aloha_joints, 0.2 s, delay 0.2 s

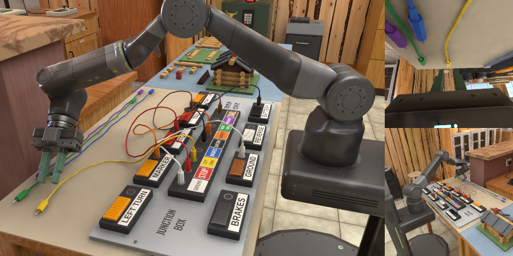R joints -18 70 39 53 73 78, 700 339 51, -16 75 -64, -98 -20 0, 21. Torso joints 369. Base. Camera 181 868 532, 26 -85 -46, -96 -30 0
[-0.306, 1.227, 0.680, 0.919, 1.282, 1.369, 0.19, 0.369, 0.000, 0.000, 0.000]

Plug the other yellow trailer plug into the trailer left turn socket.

[-0.359, 1.297, 0.606, 0.917, 1.280, 1.373, 0.19, 0.369, 0.000, 0.000, 0.000]
